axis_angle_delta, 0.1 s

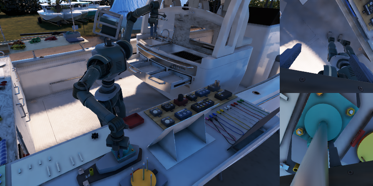R 374 -658 90, 0 0 -100, 99 10 0, 12. L 311 276 536, 0 0 -100, 0 -100 0, 110. Base. Camera 689 -1257 865, -27 82 -51, 95 31 0

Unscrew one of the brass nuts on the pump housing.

right position: 0.1 0.0 -0.1; rotation: 0.00 0.00 1.00 23.5; gripper: 2.2
left position: 0.0 0.0 0.0
base: 0.0 0.0 0.0
